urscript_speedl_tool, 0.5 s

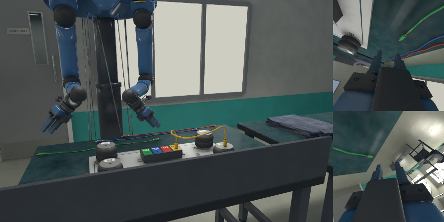R -562 343 1043, -67 72 -20, -26 -48 -84, 38. L -65 390 1252, 59 78 23, -55 18 81, 38. Base. Camera 499, 0 24 97, 100 1 0

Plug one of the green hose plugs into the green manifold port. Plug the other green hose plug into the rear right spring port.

speedl(in_tool([-0.030, -0.097, 0.087, -0.04, -0.07, -0.70]), a=5) # right
rq_move(151) # right
speedl(in_tool([0.042, 0.064, 0.037, 0.10, -0.21, 0.42]), a=5) # left
rq_move(152) # left
set_base([0.000, 0.000, 0.000])
